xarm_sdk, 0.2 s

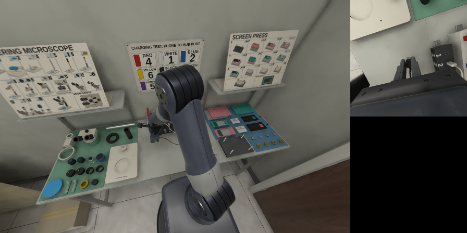R 435 197 94, 9 21 -97, 100 -1 9, 15. Base. Head -12 48. Camera 18 138 762, 65 -14 -74, -21 -98 0
arm.set_servo_cartesian([434.8, 197.1, 94.3, 175.0, -12.3, 90.3])
arm.set_gripper_position(116)
base.move(0.0, 0.0, 0.0)
head.move(-12.0, 48.1)

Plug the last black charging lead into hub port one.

arm.set_servo_cartesian([478.6, 193.0, 96.0, 173.9, -0.3, 89.4])
arm.set_gripper_position(0)
base.move(0.1, -0.1, 0.0)
head.move(-12.1, 48.1)
